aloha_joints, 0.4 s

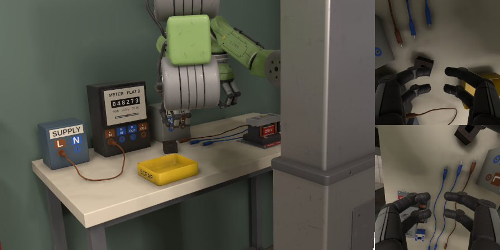R joints 0 -22 92 47 111 158 100, 481 -196 976, 1 -1 -100, 98 20 1, 23, tips 18 -20 130, 18 19 131, -18 19 131, -18 -20 131. L joints -29 2 65 47 116 151 137, 493 -22 937, 0 2 -100, -99 15 1, 23, tips 19 20 131, 18 -20 131, -18 -20 131, -18 20 131. Torso joints 715. Base. Camera -495 592 1218, 81 -54 -23, -57 -82 -6
[-0.499, 0.034, 1.133, 0.814, 2.022, 2.643, 2.387, 0.19, 0.019, 0.020, 0.131, 0.018, -0.020, 0.131, -0.018, -0.020, 0.131, -0.018, 0.020, 0.131, -0.008, -0.376, 1.601, 0.819, 1.931, 2.762, 1.738, 0.18, 0.018, -0.020, 0.130, 0.018, 0.019, 0.131, -0.018, 0.019, 0.131, -0.018, -0.020, 0.131, 0.715, 0.000, 0.000, 0.000]

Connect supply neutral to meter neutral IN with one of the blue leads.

[-0.588, 0.138, 0.987, 0.834, 2.098, 2.570, 2.683, 0.19, 0.019, 0.019, 0.131, 0.018, -0.020, 0.131, -0.018, -0.020, 0.131, -0.018, 0.020, 0.131, 0.149, -0.413, 1.607, 0.818, 1.993, 2.688, 1.785, 0.18, 0.018, -0.020, 0.130, 0.018, 0.019, 0.131, -0.018, 0.019, 0.131, -0.018, -0.020, 0.131, 0.714, 0.000, 0.000, 0.000]
